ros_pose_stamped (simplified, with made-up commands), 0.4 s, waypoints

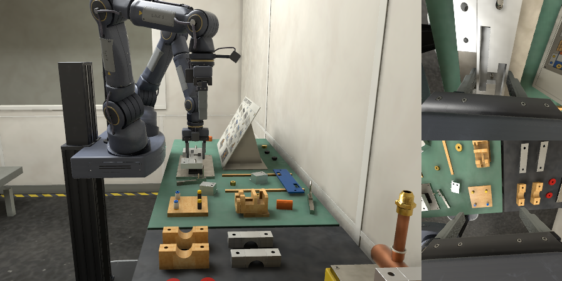R 333 -475 314, 0 0 -100, 0 -100 0, 110. L 311 -4 49, 0 0 -100, 100 -1 0, 56. Base. Camera 317 -1365 449, 4 97 -24, 100 -4 0
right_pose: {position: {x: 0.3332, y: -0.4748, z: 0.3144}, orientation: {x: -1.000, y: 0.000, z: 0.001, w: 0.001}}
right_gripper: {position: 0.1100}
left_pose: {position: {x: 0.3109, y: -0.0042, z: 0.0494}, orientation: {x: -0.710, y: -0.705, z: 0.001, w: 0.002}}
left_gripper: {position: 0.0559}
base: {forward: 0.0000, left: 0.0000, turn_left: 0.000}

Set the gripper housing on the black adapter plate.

right_pose: {position: {x: 0.3331, y: -0.4748, z: 0.3145}, orientation: {x: -1.000, y: 0.000, z: 0.001, w: 0.000}}
left_pose: {position: {x: 0.3103, y: -0.0046, z: 0.0416}, orientation: {x: -0.710, y: -0.704, z: 0.002, w: 0.003}}
left_gripper: {position: 0.0459}
base: {forward: 0.0003, left: -0.0002, turn_left: 0.000}
